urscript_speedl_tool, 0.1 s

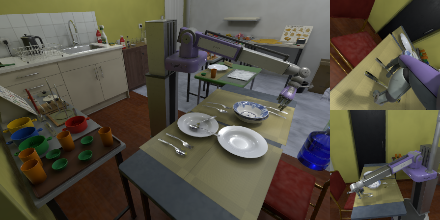R 765 575 933, -15 97 18, -62 5 -78, 58, tips 19 7 121, 18 93 121, 4 68 119, -8 31 78, -18 32 70. Base. Camera 609, -1 53 85, 100 3 0

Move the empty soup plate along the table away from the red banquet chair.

speedl(in_tool([0.000, 0.000, 0.000, 0.00, 0.00, 0.00]), a=5)
rq_move(0)
set_thumb([-0.007, -0.019, -0.001])
set_index([0.010, -0.001, 0.004])
set_middle([-0.002, 0.034, 0.005])
set_ring([0.000, 0.000, 0.000])
set_little([0.000, 0.000, 0.000])
set_base([0.000, 0.000, 0.00])
